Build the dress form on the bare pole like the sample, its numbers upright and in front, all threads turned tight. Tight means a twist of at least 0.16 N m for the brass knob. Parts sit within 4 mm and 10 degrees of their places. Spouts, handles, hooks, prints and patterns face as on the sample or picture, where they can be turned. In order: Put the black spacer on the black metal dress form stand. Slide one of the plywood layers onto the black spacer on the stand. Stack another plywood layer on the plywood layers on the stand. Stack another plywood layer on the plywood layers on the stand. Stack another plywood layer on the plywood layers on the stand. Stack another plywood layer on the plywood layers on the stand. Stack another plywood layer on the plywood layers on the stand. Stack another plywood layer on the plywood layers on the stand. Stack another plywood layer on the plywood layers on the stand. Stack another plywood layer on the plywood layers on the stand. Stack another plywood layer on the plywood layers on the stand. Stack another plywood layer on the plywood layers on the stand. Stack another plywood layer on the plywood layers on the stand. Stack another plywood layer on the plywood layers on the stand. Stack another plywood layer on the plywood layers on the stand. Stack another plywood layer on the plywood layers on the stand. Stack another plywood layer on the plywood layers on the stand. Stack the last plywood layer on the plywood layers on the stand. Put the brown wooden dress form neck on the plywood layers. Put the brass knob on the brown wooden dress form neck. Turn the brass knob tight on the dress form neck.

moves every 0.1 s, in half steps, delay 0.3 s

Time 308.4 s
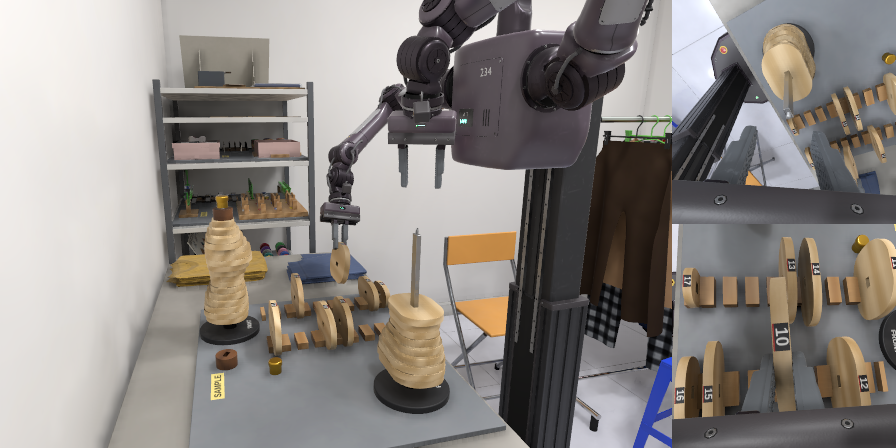C514 R499596561496584446405480475014e547490638 L536535456507597523404500527049e595437405

R513460417483500534500
R517458418483500534500
R521454418484500532500
R525454419484502532500
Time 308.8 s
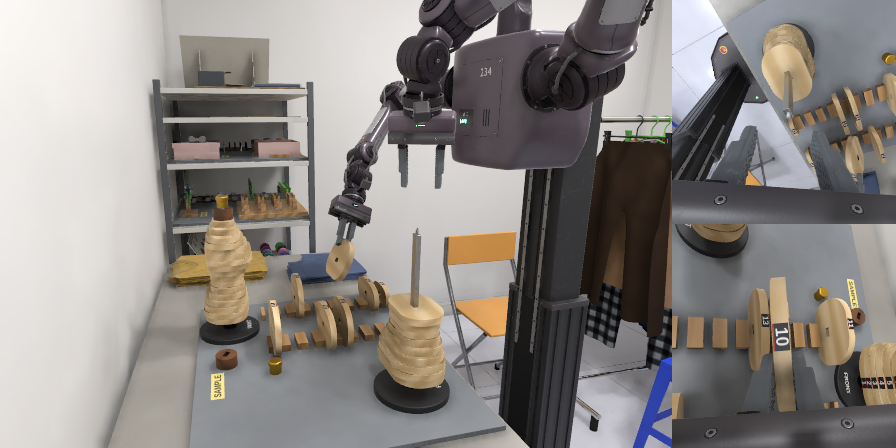C514 R501588543477574437414454478014e547490638 L536535455507597523404500527049e595437405

R527450421484502532500
R531448421484502532500e508578483
R535446422484502532500
R536444424481502534500
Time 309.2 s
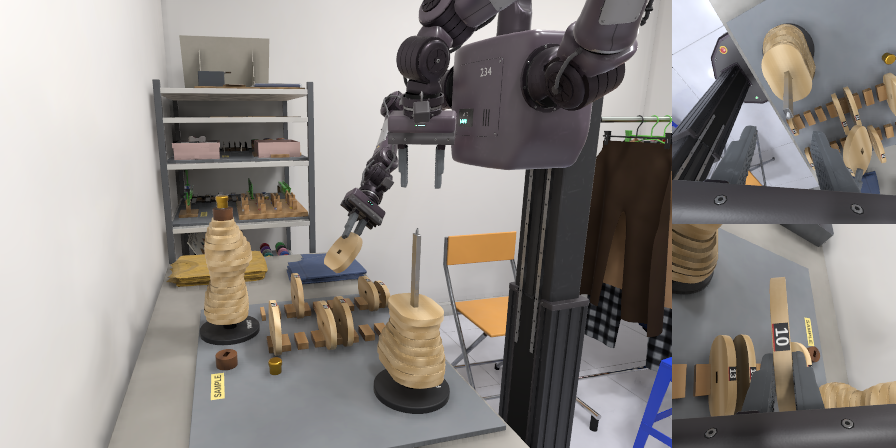C514 R505578524459558430428432485014e548500637 L536535455507597523404500527049e595437405

R540444427481504534500
R542442427484504532500
R544442427486504532500
R550450430488504533500
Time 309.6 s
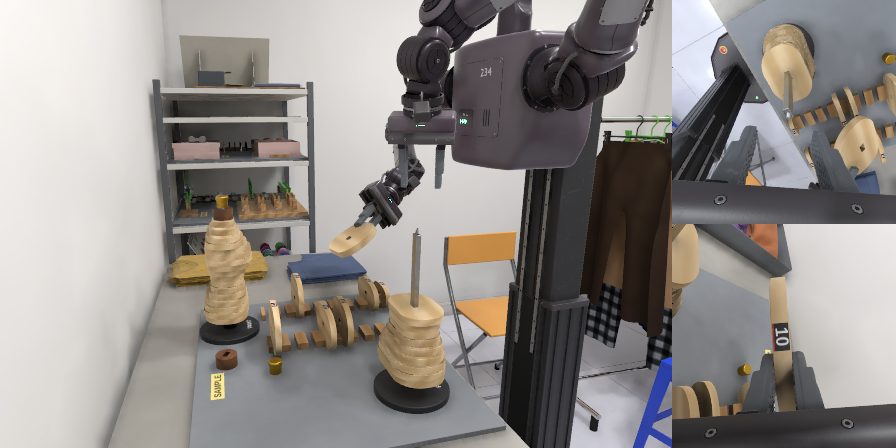C514 R512567507446537424447416496014e552519632 L536535455507597523404500527049e595437405

R555460435492504531500
R564472440498506530500
R570484443504508529500
R576494448510510528500
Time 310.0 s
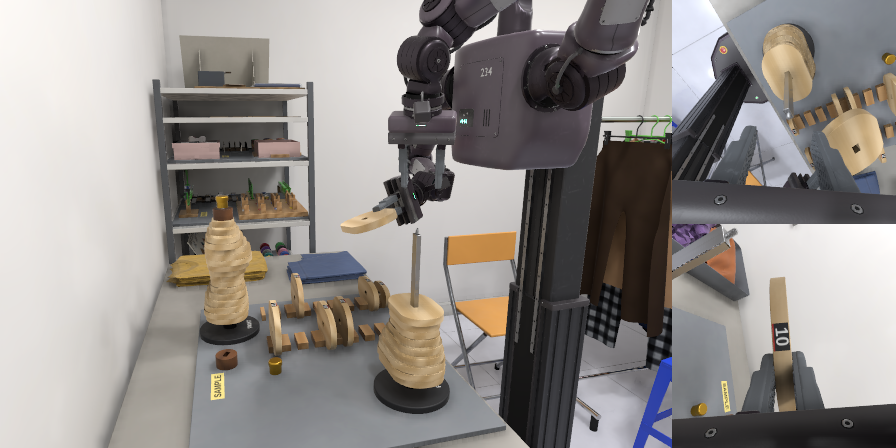C514 R521555491437515424469405507014e563541619 L536535455507597523404500527049e595437405

R575502455513510524500
R559504469510506517500
R537502483507504511500
R515500494
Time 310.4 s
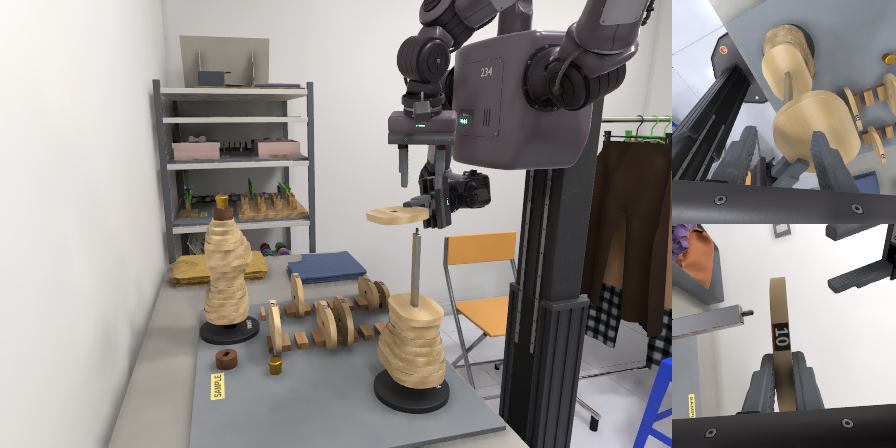C514 R536551478431503428490401506014e577553602 L536535455507597524404500527049e595437405

Re495502495
hold
hold
hold
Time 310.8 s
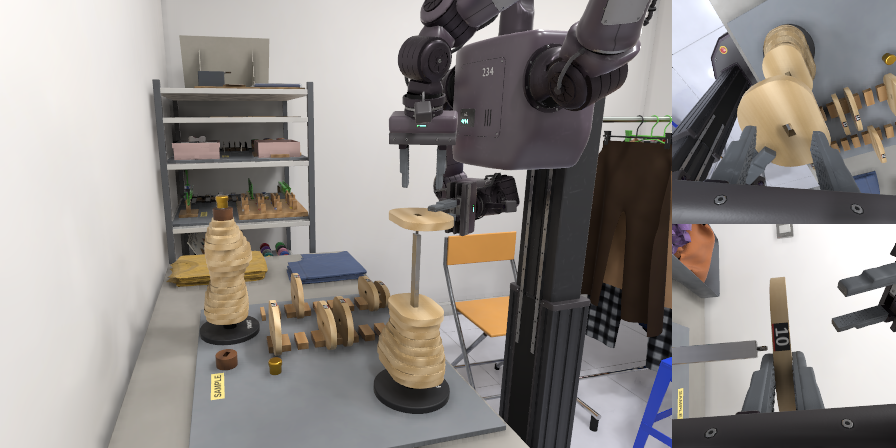C514 R545552473428501431499400500014e584556594 L536535455507597524404500527049e595437405

R506498503500500502500
R504500503
R501506504
R501512504
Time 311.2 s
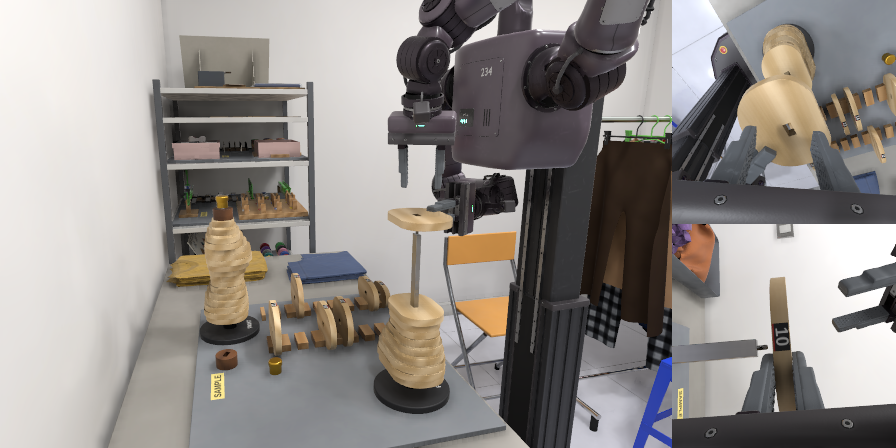C514 R544552473428501431499400500014e583556594 L536535455507597524404500527049e595437405

R501518504
R502522502
R504524503
R504534503
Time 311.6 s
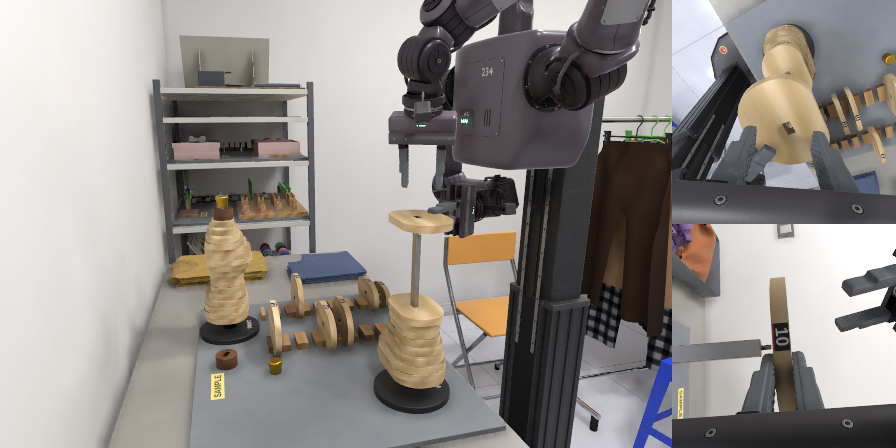C514 R545554473428500431500400500014e583556594 L536535455506597524404500527049e595437405

R502548502
R502566502
R502582502
R502594502
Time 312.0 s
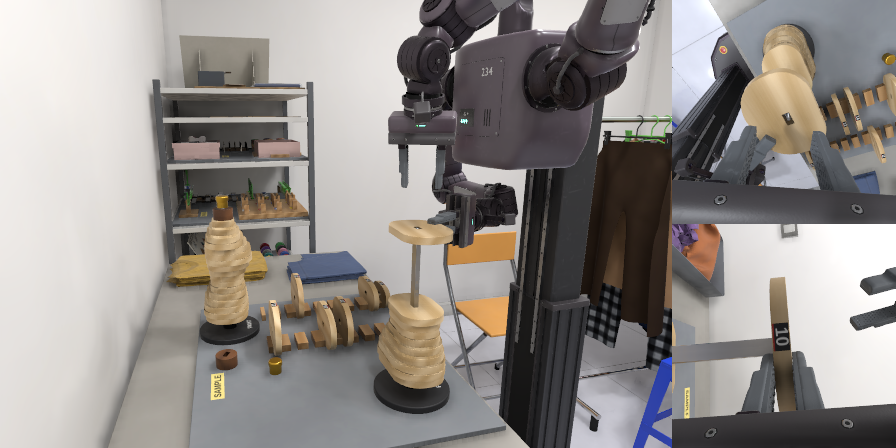C514 R545560473428500431500400500014e584556594 L536535455507597524404500527049e595437405

R502596502
R502582502
R502556502
R502530502500500498510
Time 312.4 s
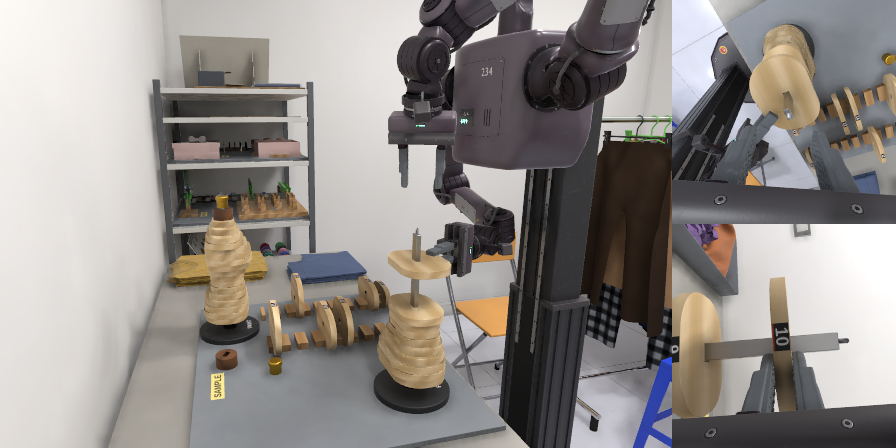C514 R545578473428500431500400500014e585557592 L536535455507597524404500527049e595437405

R502510502
hold
hold
hold
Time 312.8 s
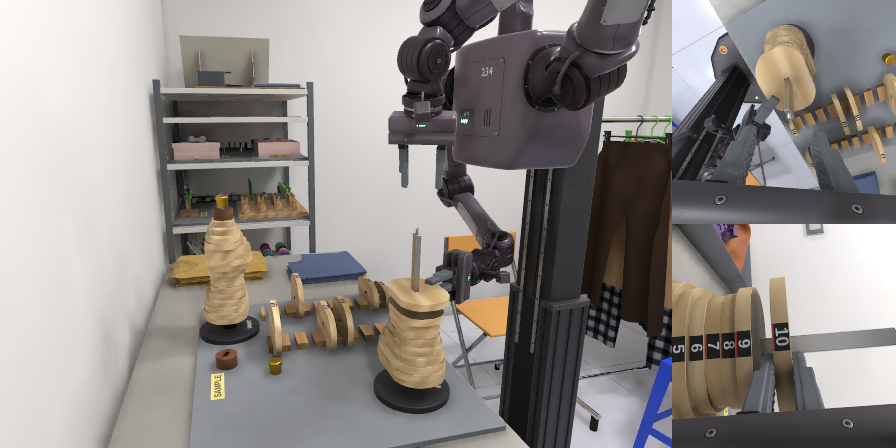C514 R545591473428500431500400500014e586558588 L536535455507597524404500527049e595437405

hold
hold
hold
hold
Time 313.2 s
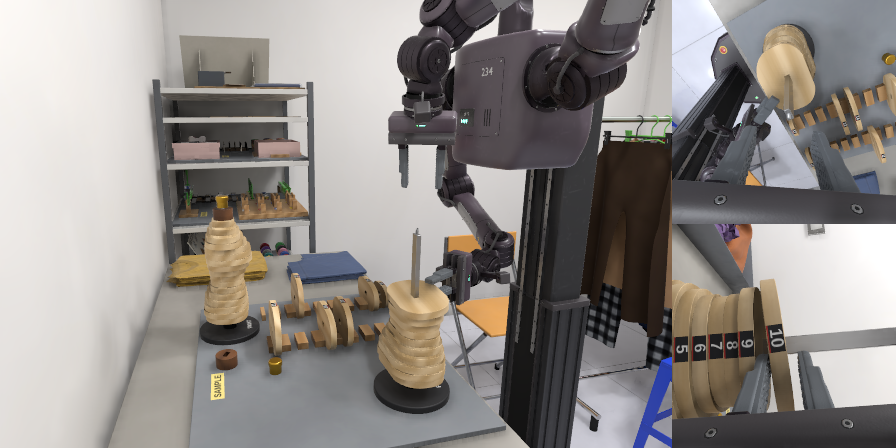C514 R545592473428501431499400500025e586558588 L536535455507597524404500527049e595437405

hold
R501498506
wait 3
R510498513500498500500
R523498525500496500500
R531500536500494500500
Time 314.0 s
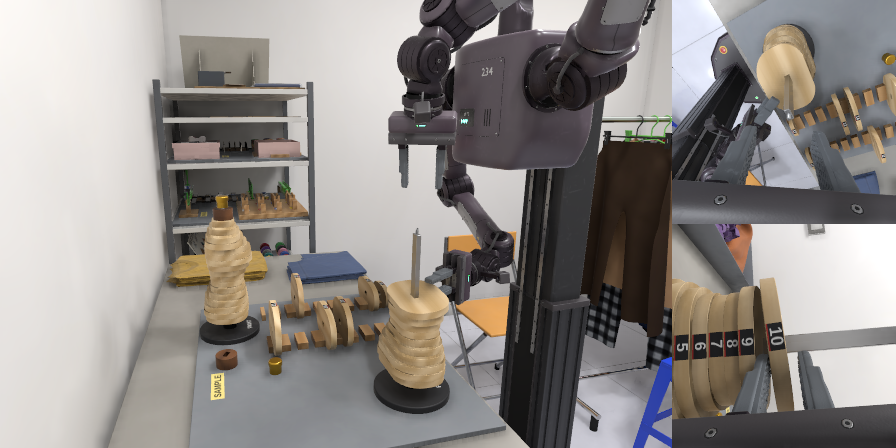C514 R545592473428501431499400500025e586557588 L536535455507597524404500527049e595437405

R528502546501492496500e486486545
R495506550504494484500
R457512547507496475500
R436516542510496471500
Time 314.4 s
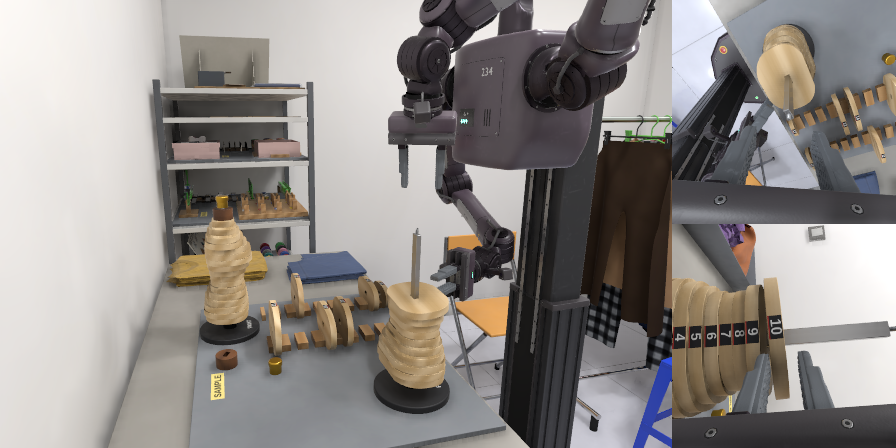C514 R550592479430502428498400499024e586556593 L536535455507597524404500527049e595437405

R430518537510496467500
R429518535510498467500
R429518531510500467500
R430518527510500467500
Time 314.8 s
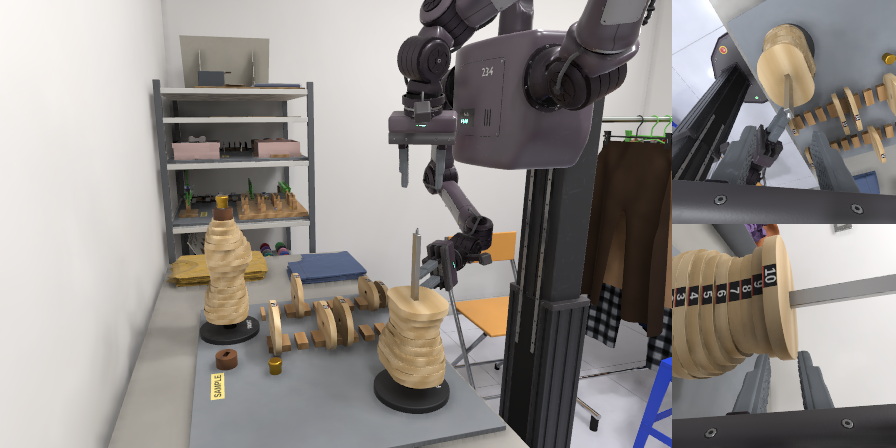C514 R540595489435519427479402493024e579551606 L536535455507597524404500527049e595437405

R432518523512500467500
R431518519512502467500
R429520515510504467500
R430520511512504467500
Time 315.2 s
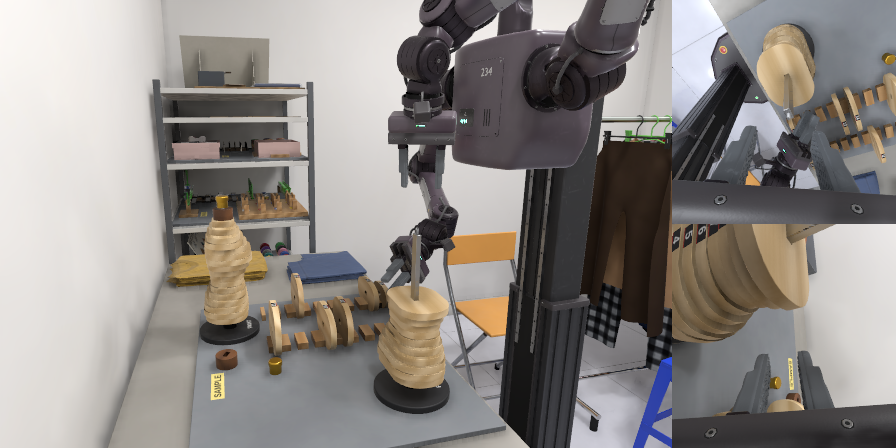C514 R524599495443541429455412485024e568545614 L536535455506597524404500527049e595437405

R432518509512504467500
R432518509512504467500
R432520507512504467500
R432520507513504465500
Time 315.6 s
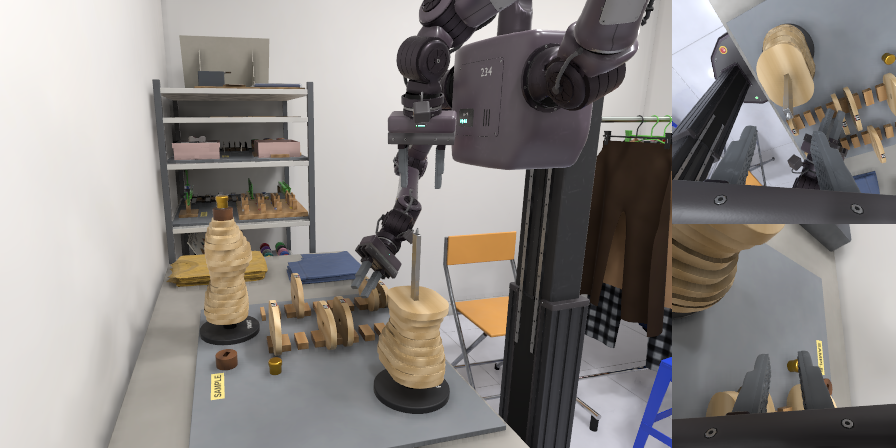C514 R508604498454560435434427480024e557541616 L536535455507597523404500527049e595437405

R434518507513504465500
R434516507514506468500
R436518508514504468500
R436516508513504465500
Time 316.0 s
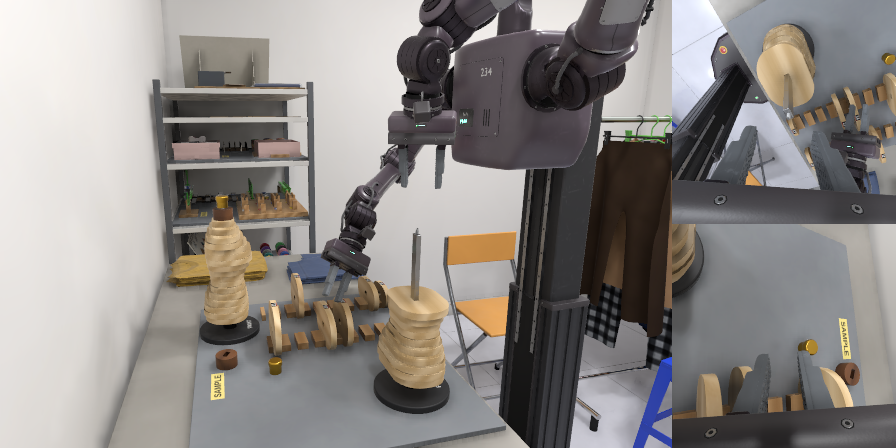C514 R492608500469576442418448477024e546541611 L536535455506597523404500527049e595437405

R436516510513504465500
R436514510512504467500
R436510512512502467500e418456406
R441500518510498471500e421442411
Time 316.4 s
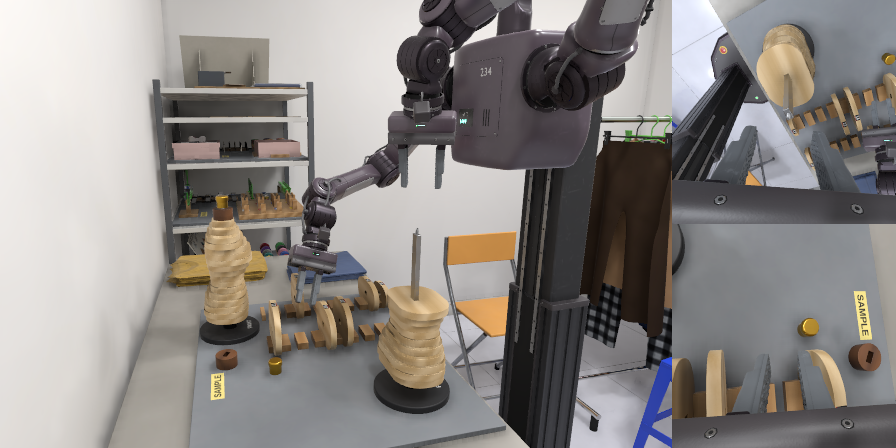C514 R476612501487586451407473477024e533543597 L536535455506597523404500527049e596437405

R451492522507496479500e436438419
R474492517504498488500
hold
hold
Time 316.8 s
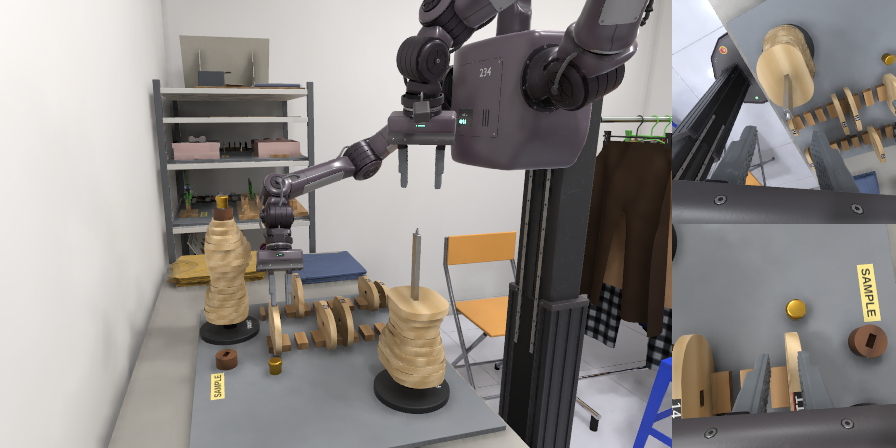C514 R462614504508590458403497476024e516534578 L536535455507597523404500527049e596437405

hold
hold
hold
R502500500
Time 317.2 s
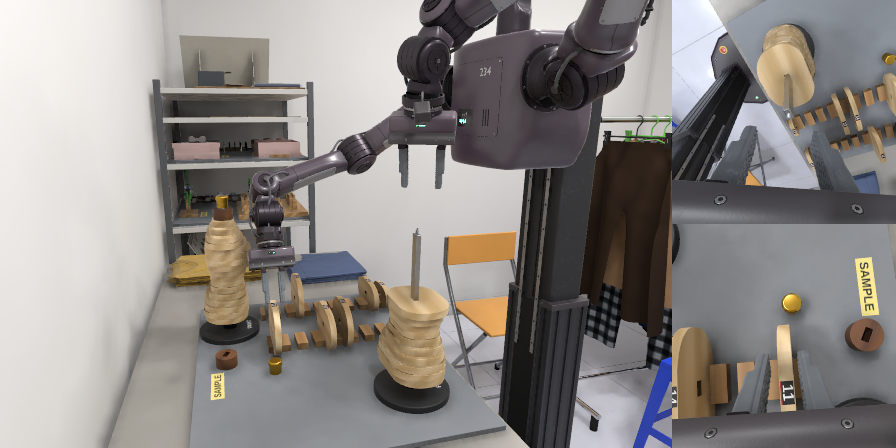C514 R460613505511590459403500475024e512529573 L536535455506597524404500527049e596437405

hold
R504498501
hold
hold
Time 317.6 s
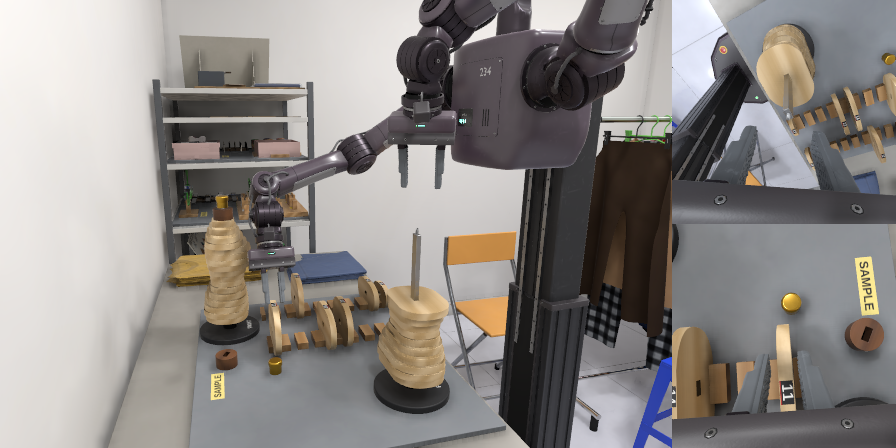C514 R460613505511590459403500475024e512529573 L536535455507597524404500527049e596437405

hold
R504506501
R504516501
R504528501
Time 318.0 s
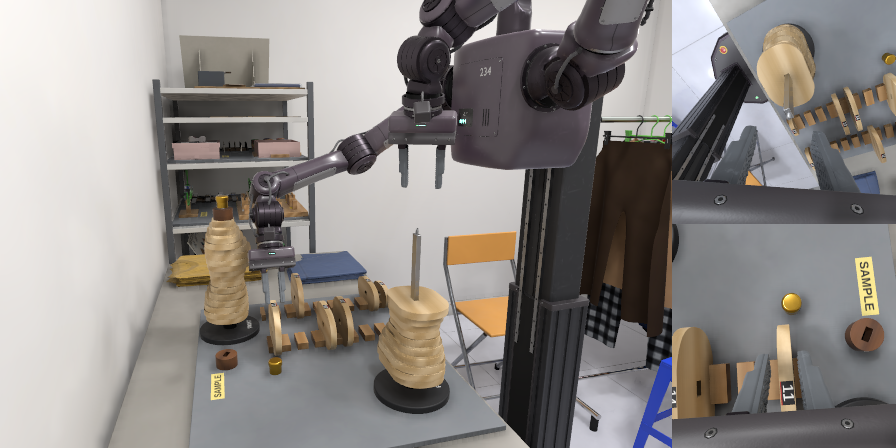C514 R460613505511590459403500475024e512529573 L536535455507597524404500527049e596437405

R502536498
R502530500
R504520501
hold
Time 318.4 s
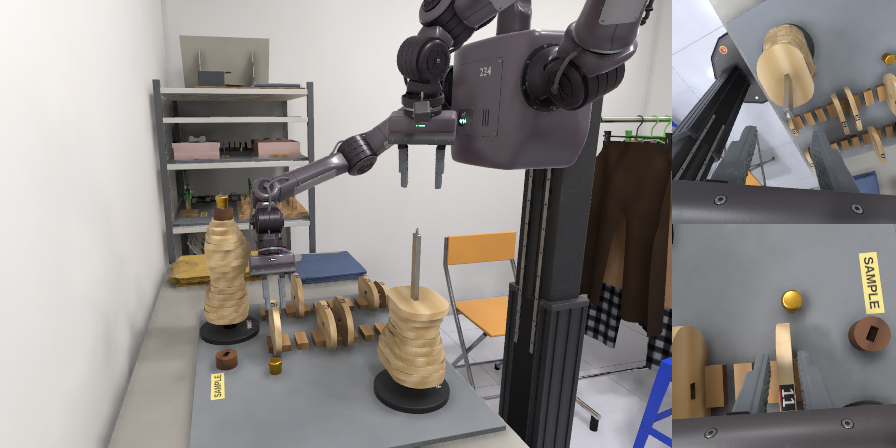C514 R460618505511590459403501475024e512530570 L536535455507597524404500527049e596437405

hold
hold
R504498503500500500476
hold
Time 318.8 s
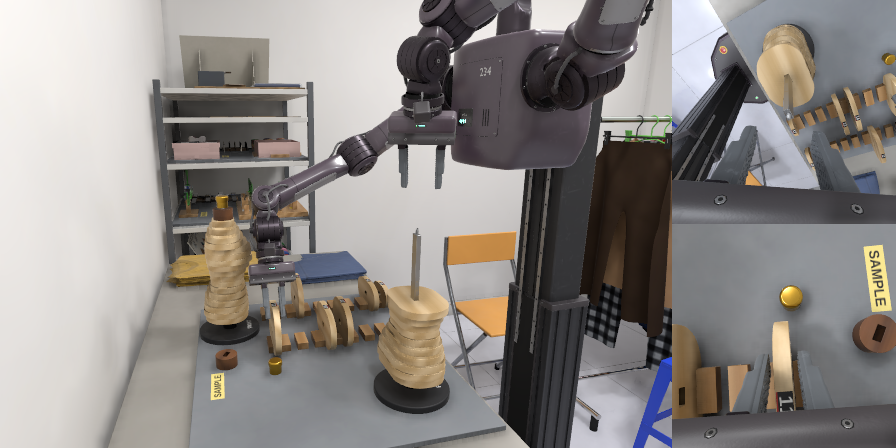C514 R460622505511590459403500475024e512530566 L536535455507597524404500527049e596437405

R504498501
hold
hold
hold
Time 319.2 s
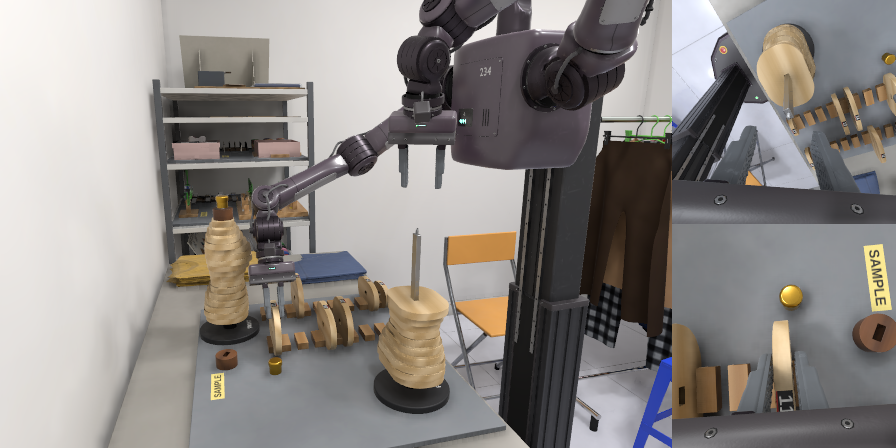C514 R460622505511590459403501475015e512530566 L536535455506597524404500527049e596437405

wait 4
R508496501
hold
hold
hold
R506480503
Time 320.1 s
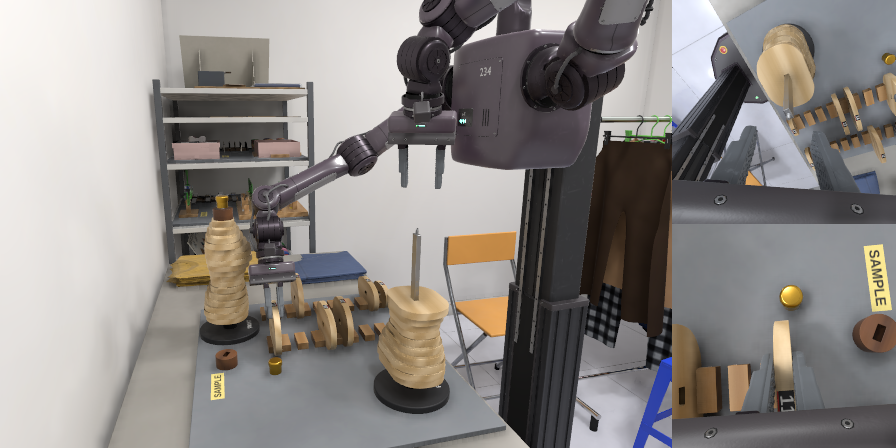C514 R460622505511590459403500475015e512530566 L536535455507597524404500527049e596437405

R506462499
R508440485
R514422472
R517420466497500504500
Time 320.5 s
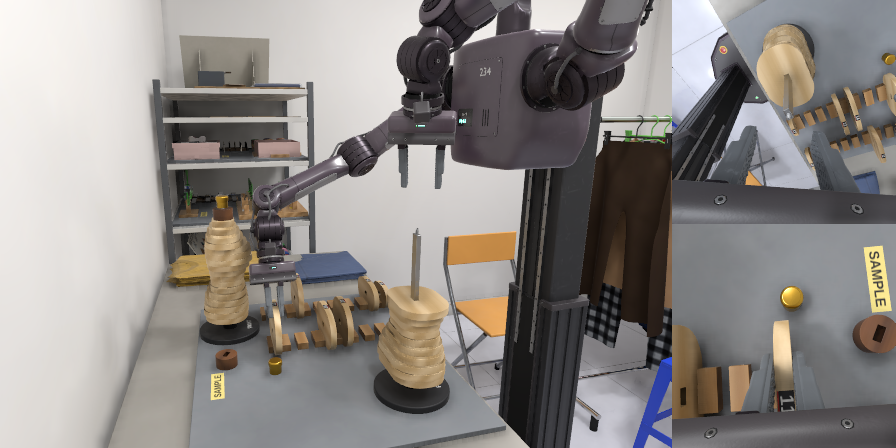C514 R460621504511590459403500475015e513530568 L536535455507597524404500527049e596437405

R523430463493498507500
R528446469488498513500
R531462476484498516500
R536476485481496522500
